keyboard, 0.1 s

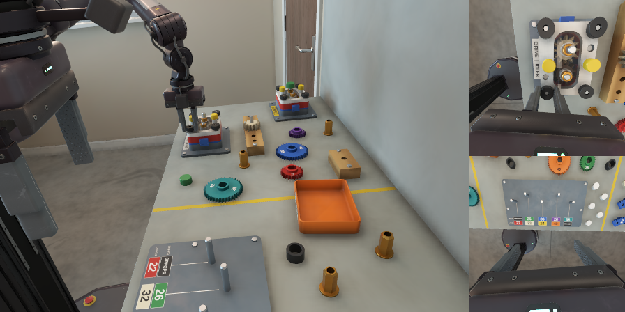R -180 156 253, 0 100 0, 14 0 -99, 110. L -172 383 887, 0 100 0, 100 0 -7, 25. Base. Camera 470, -4 49 87, 100 9 0

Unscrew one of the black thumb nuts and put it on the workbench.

L> q13 x9
